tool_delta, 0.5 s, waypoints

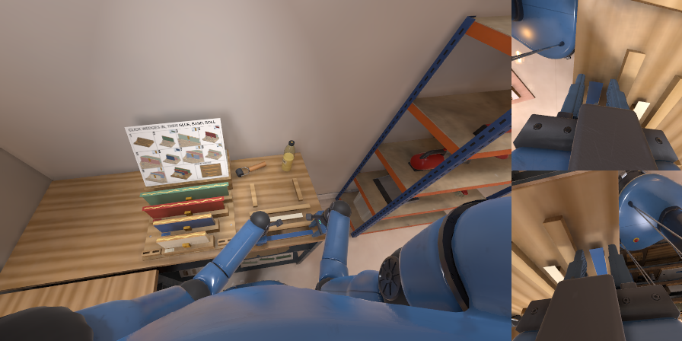R 279 908 301, -22 97 -3, 15 0 -99, 36. L 17 912 262, 0 100 0, -15 0 99, 36. Base. Camera 933, 0 81 58, 100 0 0

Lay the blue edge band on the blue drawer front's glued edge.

R504499518500500500495 L499500518499500500498 B500500500
